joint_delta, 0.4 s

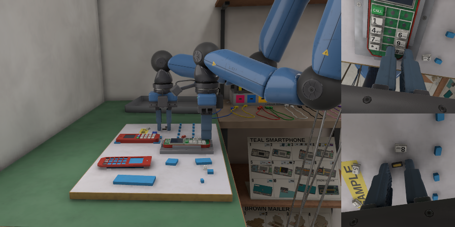R joints 1 14 86 0 -100 -95, 524 -222 31, 0 0 -100, -100 -7 0, 22. L joints -42 8 99 0 -107 -136, 380 -54 55, 1 0 -100, 3 -100 0, 12. Torso joints 731. Base. Camera 385 833 322, 11 -97 -22, -99 -10 -3

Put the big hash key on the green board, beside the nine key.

R500500499500501500488 L500501499500498500515 B500500500
